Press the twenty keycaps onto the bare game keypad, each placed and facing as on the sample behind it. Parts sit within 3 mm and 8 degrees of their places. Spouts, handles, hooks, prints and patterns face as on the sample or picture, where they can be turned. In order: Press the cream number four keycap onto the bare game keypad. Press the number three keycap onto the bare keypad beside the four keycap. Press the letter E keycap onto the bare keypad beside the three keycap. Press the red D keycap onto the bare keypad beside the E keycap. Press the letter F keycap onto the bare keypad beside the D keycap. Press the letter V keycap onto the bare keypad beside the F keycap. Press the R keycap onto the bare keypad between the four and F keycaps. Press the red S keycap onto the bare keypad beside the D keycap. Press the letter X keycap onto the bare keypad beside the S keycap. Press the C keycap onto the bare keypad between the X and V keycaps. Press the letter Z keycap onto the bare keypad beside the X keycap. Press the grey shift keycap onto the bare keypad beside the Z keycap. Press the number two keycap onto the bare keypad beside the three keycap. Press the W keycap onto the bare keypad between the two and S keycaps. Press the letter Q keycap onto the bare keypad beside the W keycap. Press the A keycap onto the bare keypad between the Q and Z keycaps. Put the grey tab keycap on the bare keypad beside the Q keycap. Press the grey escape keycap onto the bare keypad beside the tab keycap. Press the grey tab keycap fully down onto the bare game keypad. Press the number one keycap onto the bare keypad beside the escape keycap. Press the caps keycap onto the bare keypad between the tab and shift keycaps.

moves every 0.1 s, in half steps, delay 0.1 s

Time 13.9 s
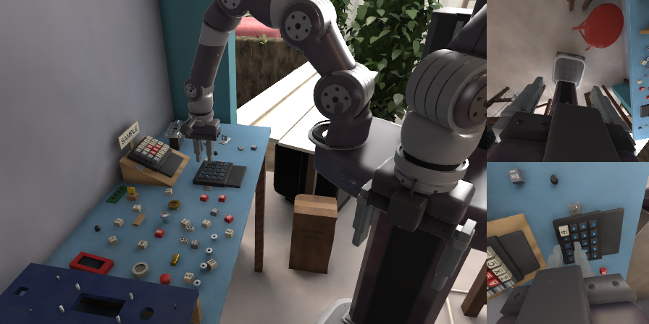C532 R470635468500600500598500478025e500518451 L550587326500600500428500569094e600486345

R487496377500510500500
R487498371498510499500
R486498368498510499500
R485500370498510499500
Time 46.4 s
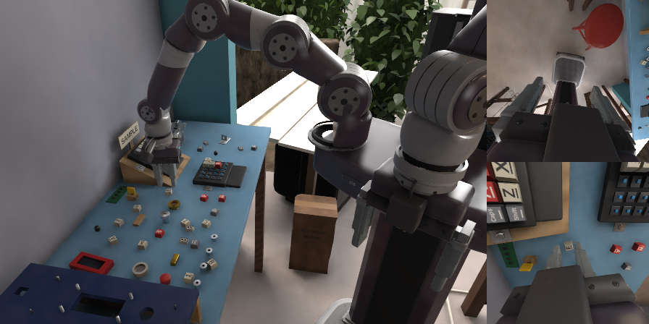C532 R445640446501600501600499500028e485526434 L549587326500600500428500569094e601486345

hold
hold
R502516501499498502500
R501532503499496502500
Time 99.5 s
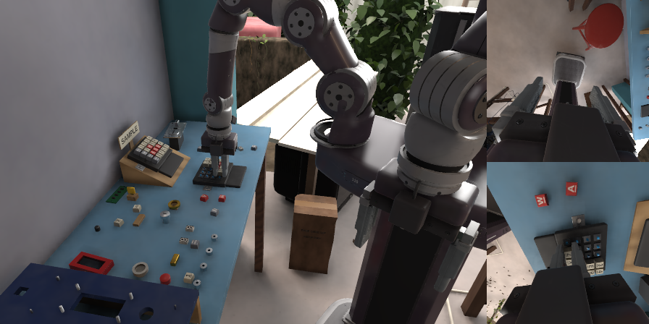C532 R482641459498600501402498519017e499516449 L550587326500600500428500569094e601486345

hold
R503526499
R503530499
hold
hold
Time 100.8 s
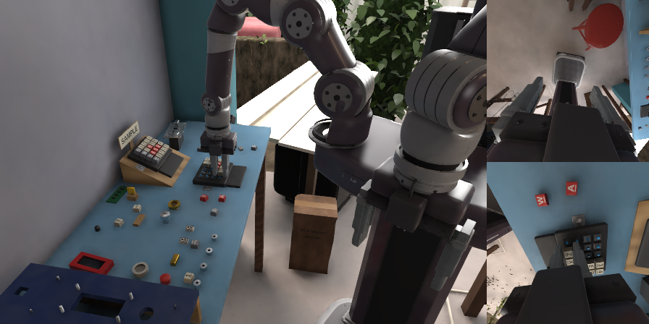C532 R482640459500600500402500520021e499516448 L550587326500600500428500569094e601486345

R501496498500500500507
R501484498
R502474501
R502480501
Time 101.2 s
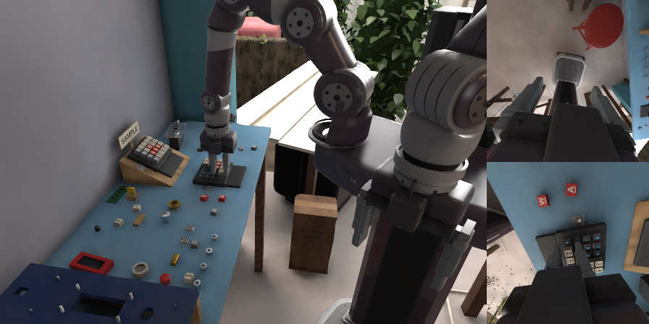C532 R482638459500600500402500520028e500515448 L549587326500600500428500569094e601486345

R503492499
hold
hold
hold
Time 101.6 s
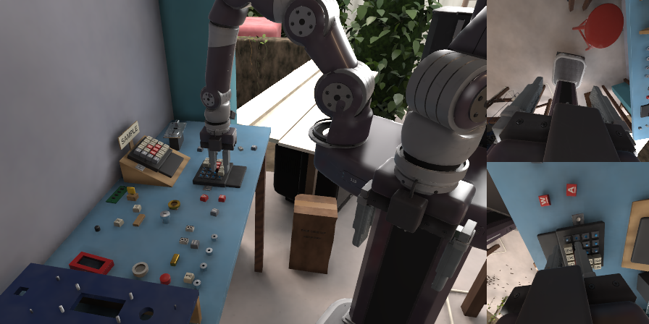C532 R482637459500600500402500520028e501513447 L550587326500600500428500569094e601486345

hold
R504500506500500500479
R504500512
R503502510
R501506504
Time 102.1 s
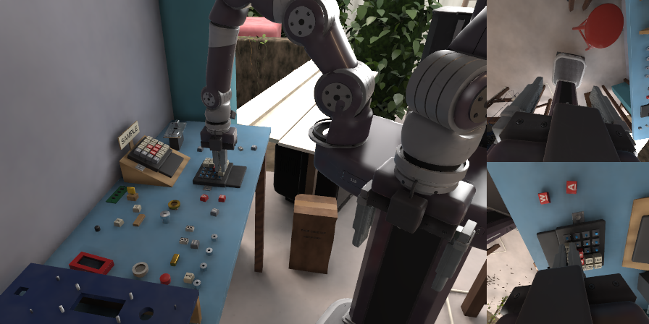C532 R482637460500600500402500519004e501513448 L550587326500600500428500569094e601486345

R502514501
R503520499
R503516499
R503518499
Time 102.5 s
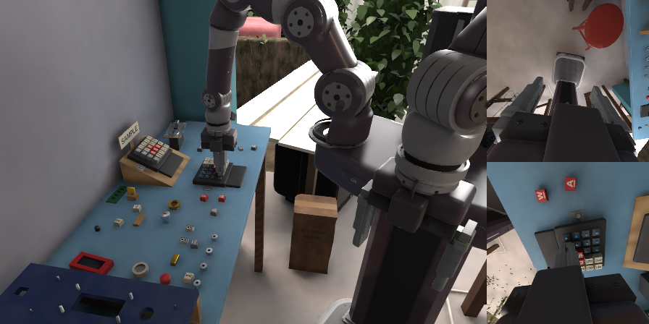C532 R482638461500600501402499520004e501515449 L550587326500600500428500569094e601486345

hold
hold
R503520499
R503524499
hold
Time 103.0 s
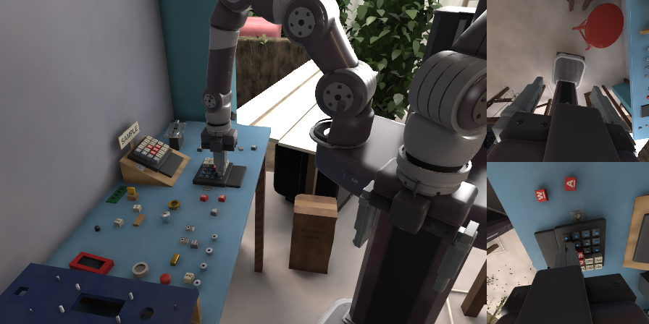C532 R482638461499600501402499520004e500515449 L550587326500600500428500569094e601486345

hold
hold
R503528499
R503532499
hold
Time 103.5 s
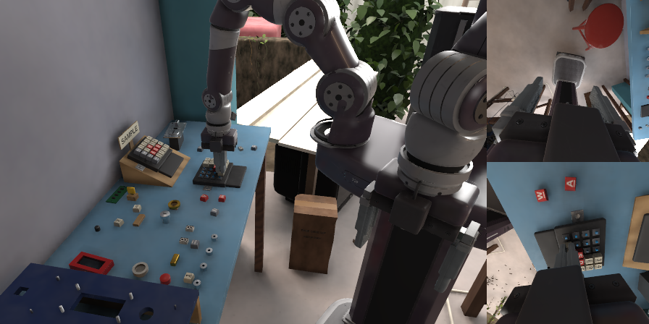C532 R482638461499600501402499520004e500515449 L550587326500600500428500569094e601486345

hold
hold
R509500510496502499500
R518474527496504499524
R536466563500510500500
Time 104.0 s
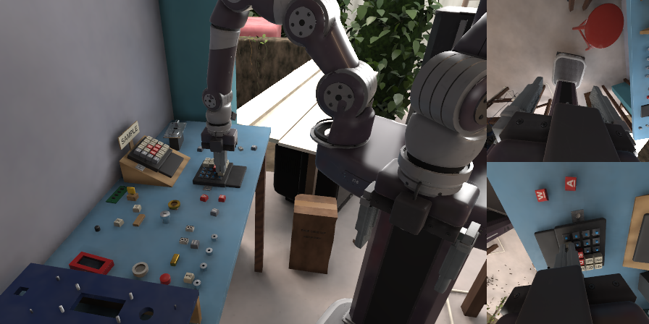C532 R483638461500600500402500520004e501515450 L550587326500600500428500569094e601486345

R554474590500514500500
R565488607500516500500
R567496614500516500500
R566500616503516499500
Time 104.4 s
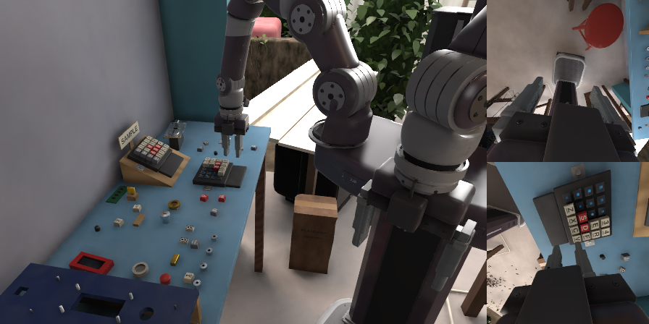C532 R493634479499600499404500529028e512512460 L550587326500600500428500569094e601486345

R565502613503516499500
R557512598503514499500
R546522577503510499500
R527526545503506499500
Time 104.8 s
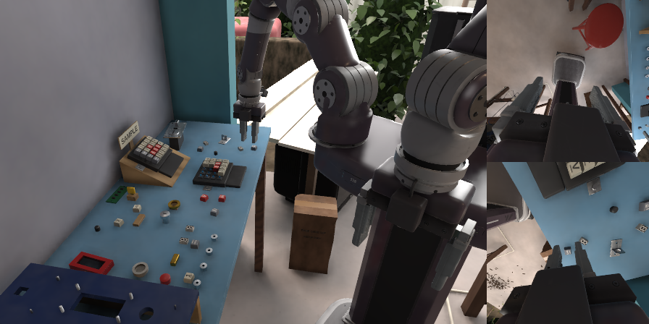C532 R507635503499600499408500540028e523516473 L550587326500600500428500569094e601486345

R511522517
R501512503
R501504498
hold
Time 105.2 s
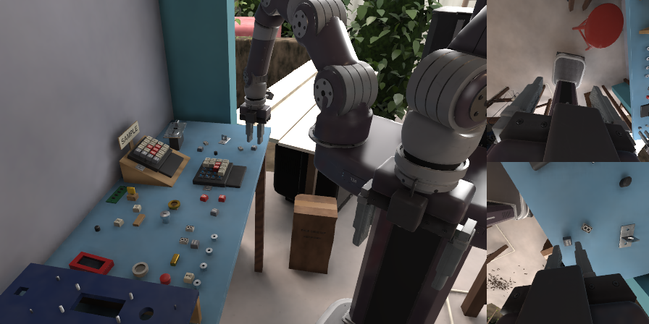C532 R510640508500600500409500542028e524521478 L550587326500600500428500569094e601486345

hold
hold
hold
R499498497
hold
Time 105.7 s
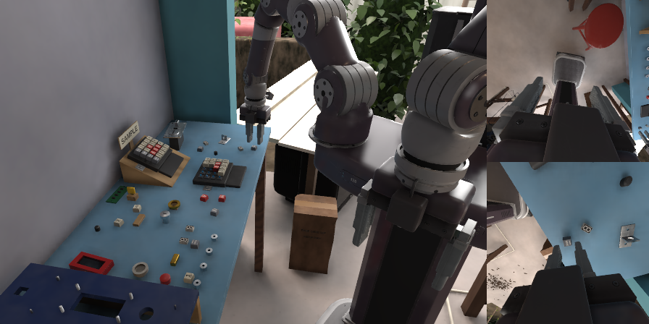C532 R510640508500600500409500542028e524521478 L550587326500600500428500569094e601486345

R499498497
hold
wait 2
R501518498
R501534498500502500500
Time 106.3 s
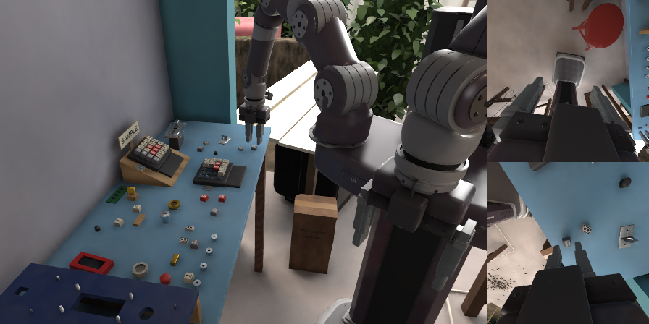C532 R510640508500600500409500542028e524521478 L550587326500600500428500569094e601486345

R501528498
R501512498500500500484
hold
hold
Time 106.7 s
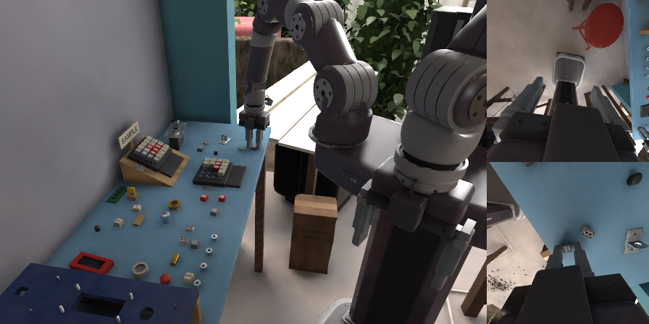C532 R510645508500600500410500543017e523525480 L550587326500600500428500569094e601486345

hold
hold
hold
R499480491500512500500
R494460481500528500500
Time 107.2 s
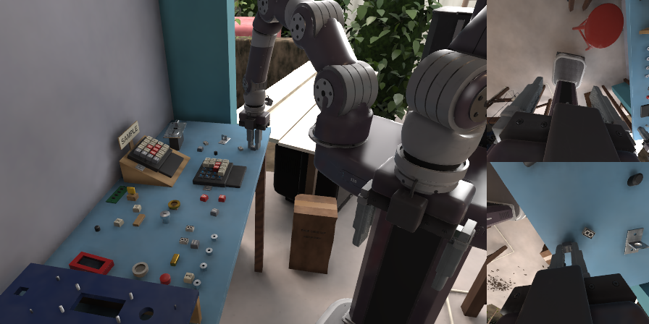C532 R510645508500600500410500543016e523525480 L550587326500600500428500569094e601486345

R482446460500558500500
R472442440500586500500
R465462429500604500500
R464486426498612499500
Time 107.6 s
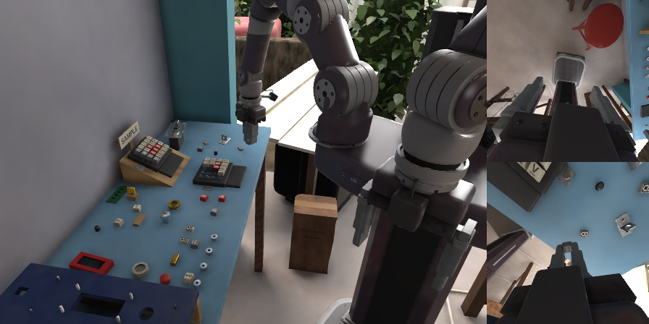C532 R505634499500600501442499581016e522516472 L550587326500600500428500569094e601486345

R463498424498616499500
R463500424498614499500
R465498424498614499500
R465498424499616502500
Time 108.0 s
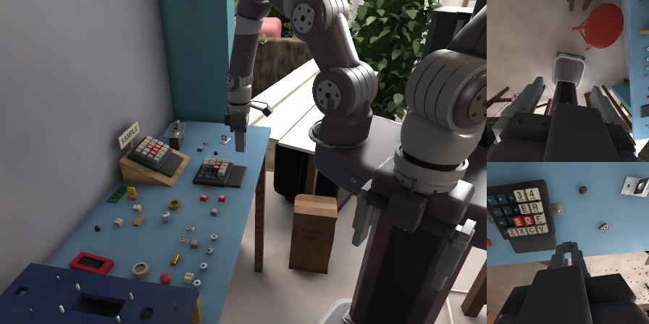C532 R497634483500600501523499597016e515512463 L550587326500600500428500569094e601486345

R465500424499614502500
R463500424498614499500
R462498426498614499500
R464500426500612500500
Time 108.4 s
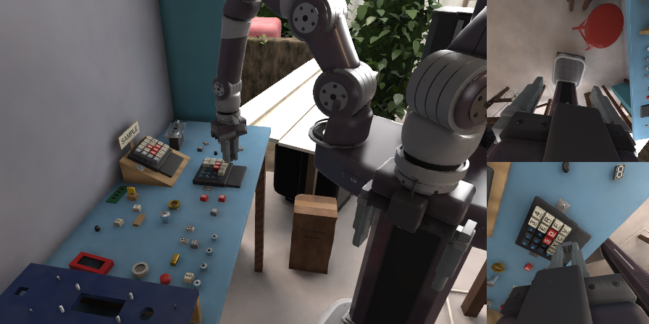C532 R488634467501600500589499546016e508511453 L550587326500600500428500569094e601486345

R471504435499596502500
R477508450499576502500
R487510470499544502500
R496510488500516500500
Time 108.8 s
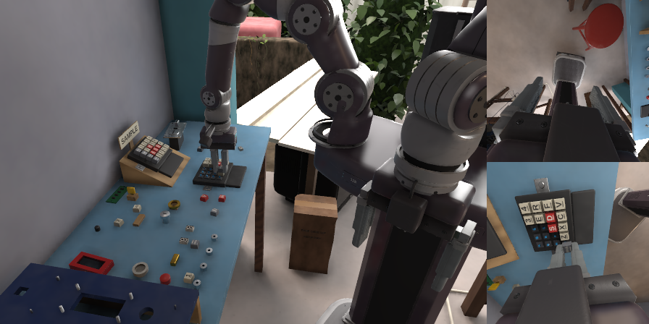C532 R482635455500600500599500484016e502511444 L550587326500600500428500569094e601486345

R501506498500504500500
hold
hold
hold
hold
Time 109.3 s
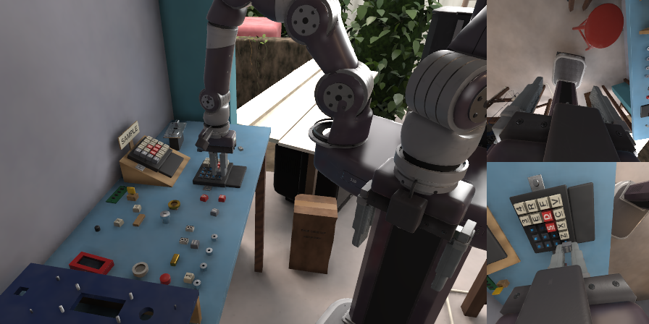C532 R482636454500600500598500480016e501512444 L550587326500600500428500569094e601486345

hold
hold
R504498499
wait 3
R497502501500500500490
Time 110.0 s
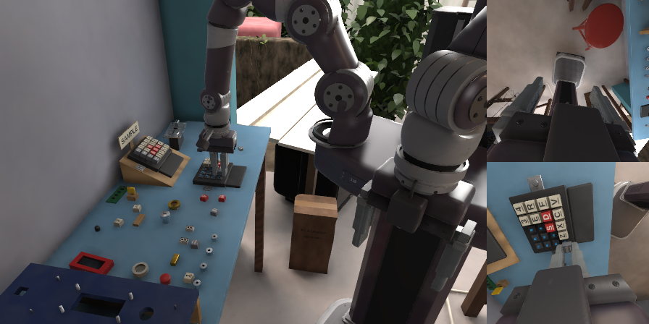C532 R482636454500600500598500480016e501512444 L550587326500600500428500569094e601486345

R494504504
R497508503
R502510501
R502510501
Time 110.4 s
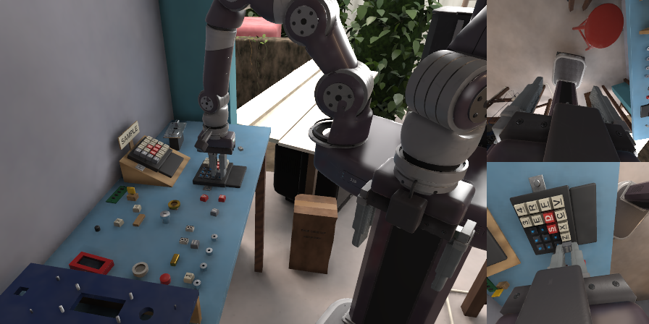C532 R481638455500600500598500480016e500514444 L550587326500600500428500569094e601486345

R502510501
R503516499
R503522499
hold
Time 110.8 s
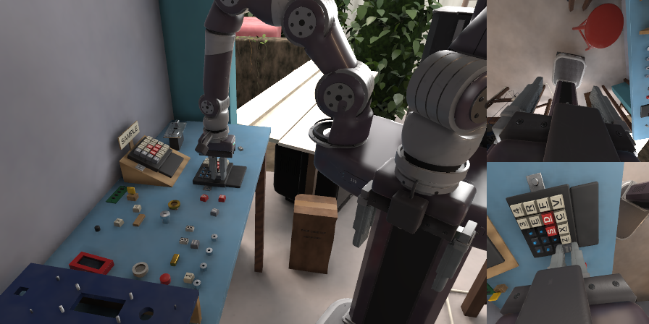C532 R481640455500600501598500480016e499516445 L550587326500600500428500569094e601486345

R503516499498500499500
hold
hold
R504508501498500499512
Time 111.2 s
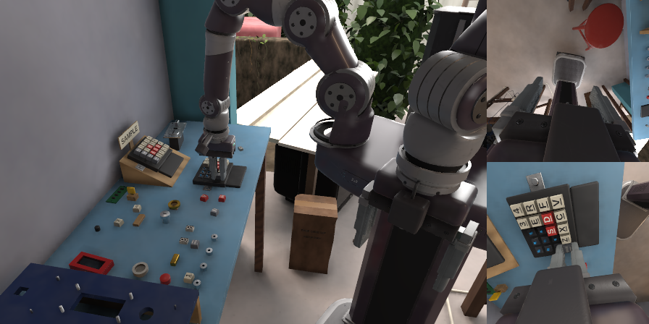C532 R481640455500600501598501480016e498516445 L550587326500600500428500569094e601486345

R504502501
R500500500
R500498500
hold
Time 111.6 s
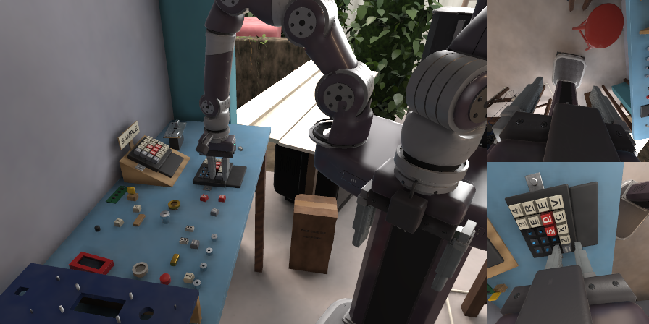C532 R481640455500600500598500480028e499516445 L550587326500600500428500569094e601486345

R501494498
R496478494
R486464487500502500497
R459466471
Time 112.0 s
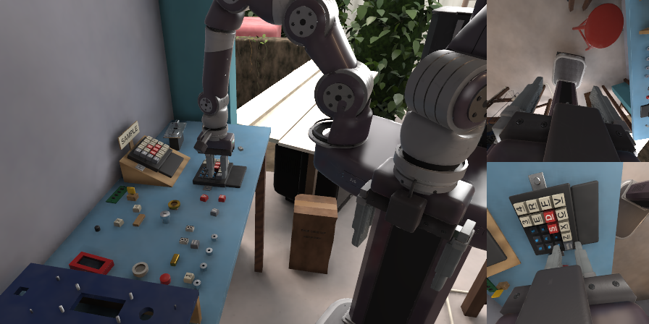C532 R480638454500600500598500480027e499514444 L549587326500600500428500569094e601486345

R431478453500504500500
R409490437500506500500
R397496429500506500500
R394498428500506500500
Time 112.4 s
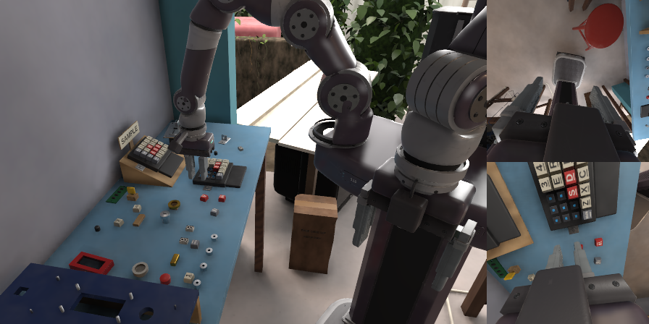C532 R464634444500600500597500477025e496513436 L550587326500600500428500569094e601486345

R396498428499506502500
R394498426497506501500
R392498425497506501500
R394498428499506502500
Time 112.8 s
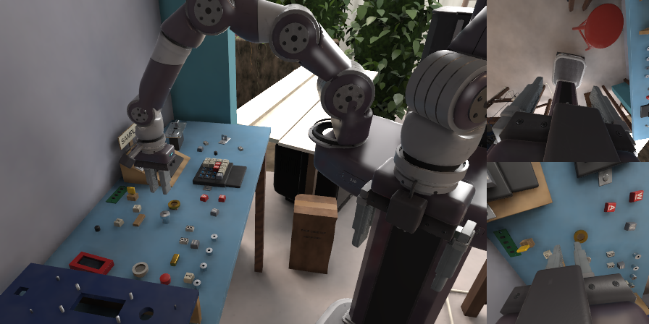C532 R441634428501600500596499472025e486521425 L550587326500600500428500569094e601486345

R402500433499506504500
R423512446
R445524462499502502500
R471528480499502502500
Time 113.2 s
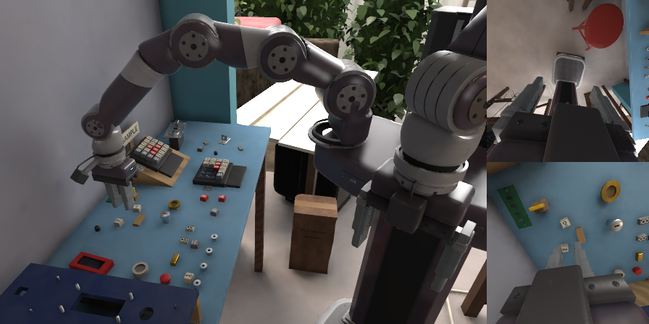C532 R422636416501600501595499469025e478535416 L549587326500600500428500569094e601486345

R490524492
R501512498
hold
R502498501
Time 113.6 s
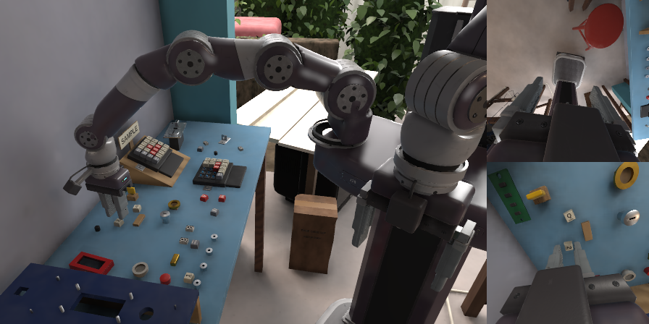C532 R419640414500600500595500468025e476542415 L549587326500600500428500569094e601486345

hold
R502502501
R504516501
R504530501
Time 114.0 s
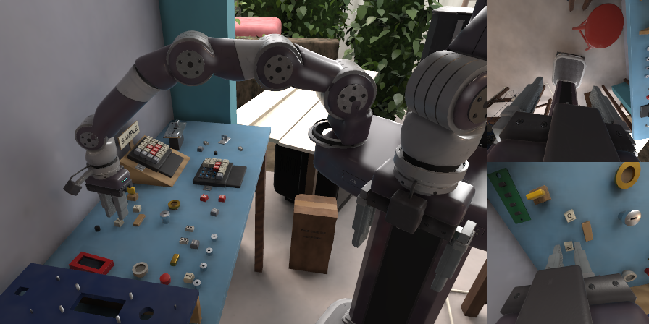C532 R419641414500600500595500468025e476542415 L549587326500600500428500569094e601486345

R504526501
R502512501500500500487
hold
hold
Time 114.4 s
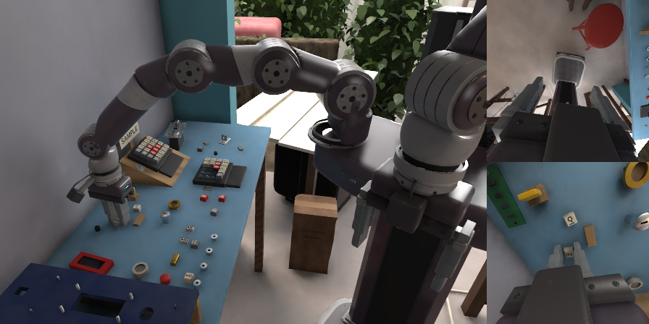C532 R419645414500600500595500468016e475547415 L549587326500600500428500569094e601486345

hold
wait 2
R504480501499498502500
R509458505499490502500
R519438517500470500500
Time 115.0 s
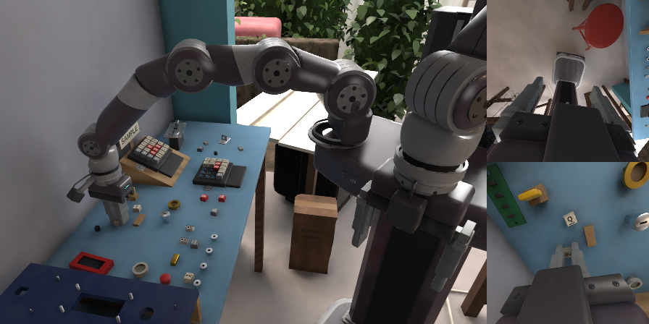C532 R419644414500600500595500469017e475545415 L549587326500600500428500569094e601486345

R531432532501448498500
R543452546500422500500
R555480557500400500500
R560496565501390498500
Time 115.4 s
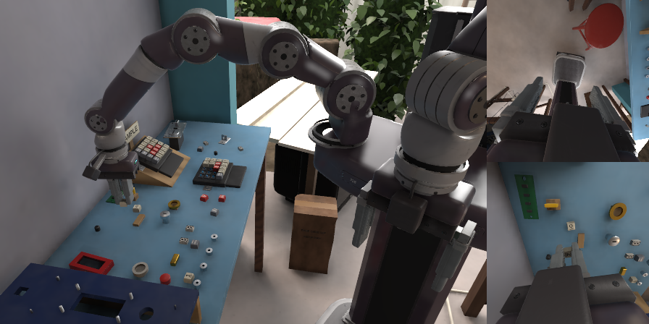C532 R425633420499600500600501506017e480531419 L550587326500600500428500569094e601486345

R560498565501388498500
R562498566500384500500
R562498566500386500500
R564498566500384500500
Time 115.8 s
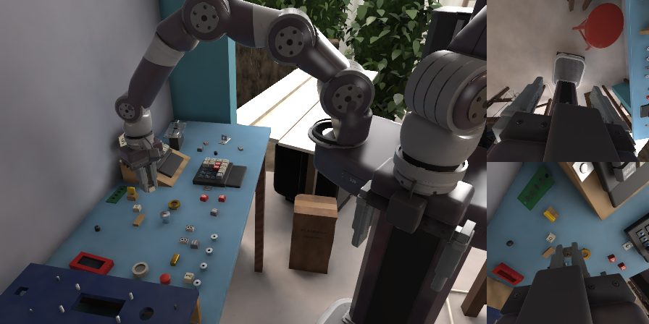C532 R437632434499600500562501578017e485524427 L549587326500600500428500569094e601486345

R562498566502384501500e519474543 Le500502500
R562498566502384501500
R562498566503384499500
R562498566501386498500
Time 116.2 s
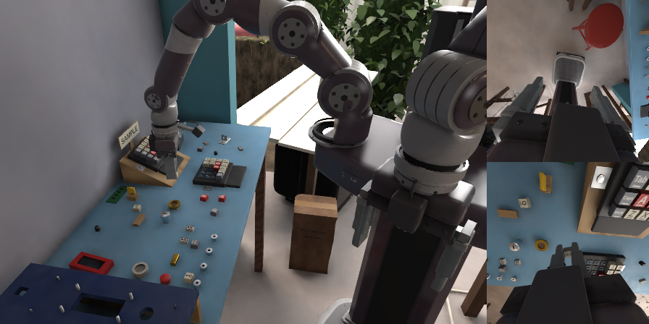C532 R451632448499600499481500598017e490518436 L549587326500600500428500569094e601486345

R560498565500386500500
R556498559502394501500
R550500553502408501500
R536506538500434500500
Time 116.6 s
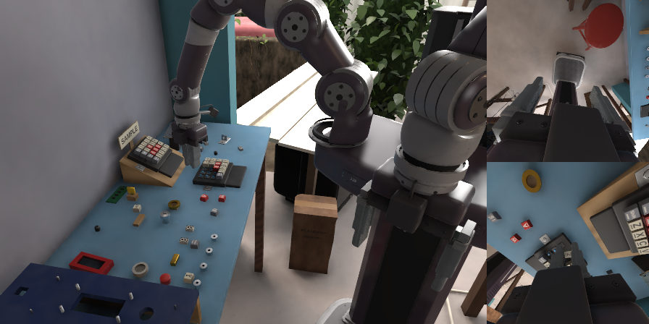C532 R463632461500600500415500552017e496515445 L550587326500600500428500569094e601487345

R522514522500460500500
R511516510502482501500
R505516504502494501500
hold
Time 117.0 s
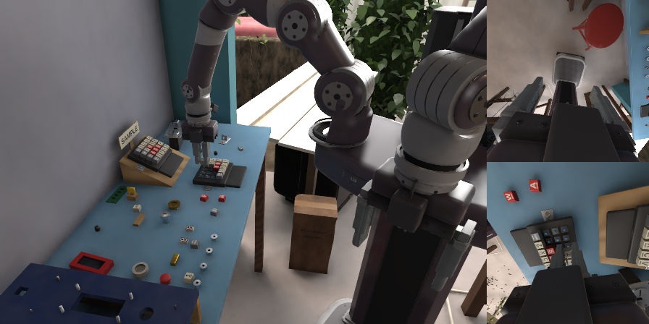C532 R469635467500600500402500520017e498516449 L550587326500600500428500569094e601487345

R501500498500500500500
R501498498
hold
R502500501500500500490
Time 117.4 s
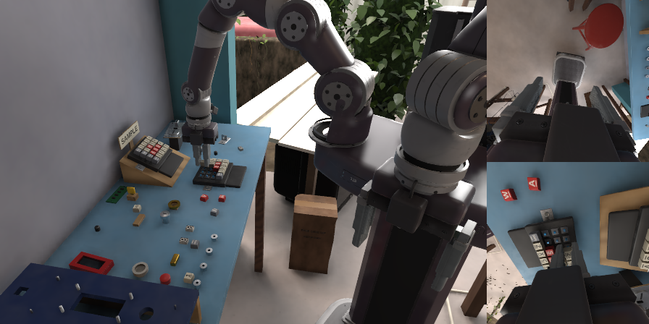C532 R469636467500600500402500520017e497517450 L550587326500600500428500569094e601486345

R503506499
R503514499
R503514499
R503512499
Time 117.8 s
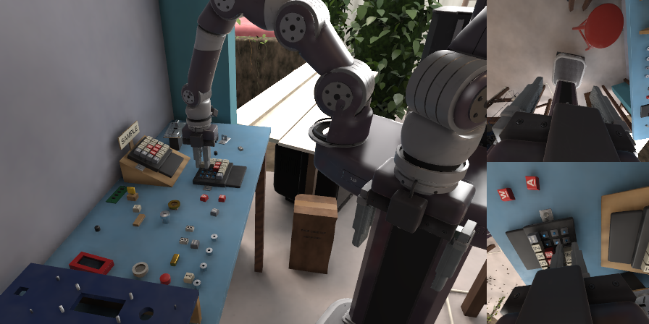C532 R469639467500600500402500520016e497519450 L550587326500600500428500569094e601486345

R503516499
R501520498
R501516498
hold
